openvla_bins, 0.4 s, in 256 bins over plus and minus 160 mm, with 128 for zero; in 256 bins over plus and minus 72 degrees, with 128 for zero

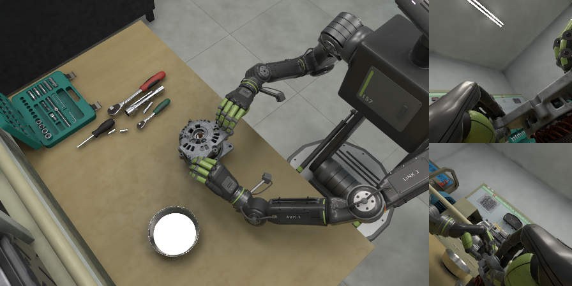R 43 -44 1253, -51 86 9, -12 3 -99, 14, tips 18 31 124, 20 64 125, 4 57 124, -12 53 120, -28 59 110. L -48 58 1203, -78 -34 53, 26 59 77, 10, tips 14 -33 123, 17 -57 125, 3 -59 125, -12 -54 121, -28 -56 109. Camera 1968, -1 -47 -88

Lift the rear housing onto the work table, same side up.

129 130 131 129 127 128 0 127 128 128 128 127 127 128 128 128 128 128 128 128 128 128 128 130 131 129 127 128 1 128 128 128 128 128 128 128 128 128 128 128 128 128 128 128
